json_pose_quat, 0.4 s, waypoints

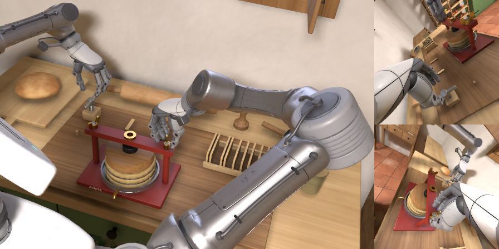R 565 -96 183, -1 0 -100, 37 93 0, 26, tips 15 30 134, 25 74 135, 5 71 134, -11 74 131. L 764 234 123, 0 0 -100, -1 100 0, 36, tips 14 -24 134, 25 -77 135, 7 -77 135, -12 -78 131. Base. Camera -257 -379 929, 75 21 -62, 33 -94 7
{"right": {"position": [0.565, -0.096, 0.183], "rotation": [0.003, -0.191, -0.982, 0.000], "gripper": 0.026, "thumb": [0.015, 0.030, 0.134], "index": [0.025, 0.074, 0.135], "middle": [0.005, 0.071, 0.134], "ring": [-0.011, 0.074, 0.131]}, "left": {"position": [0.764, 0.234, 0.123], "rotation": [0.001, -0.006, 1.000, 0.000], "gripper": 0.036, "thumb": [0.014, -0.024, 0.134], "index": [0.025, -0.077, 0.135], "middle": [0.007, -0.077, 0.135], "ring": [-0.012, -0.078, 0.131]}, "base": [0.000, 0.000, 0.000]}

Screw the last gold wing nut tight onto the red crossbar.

{"right": {"position": [0.566, -0.096, 0.185], "rotation": [0.001, -0.173, -0.985, -0.003], "gripper": 0.034, "thumb": [0.014, 0.028, 0.132], "index": [0.025, 0.081, 0.135], "middle": [0.005, 0.077, 0.133], "ring": [-0.011, 0.081, 0.131]}, "left": {"position": [0.764, 0.235, 0.092], "rotation": [-0.001, -0.013, 1.000, 0.000], "thumb": [0.014, -0.023, 0.134]}}
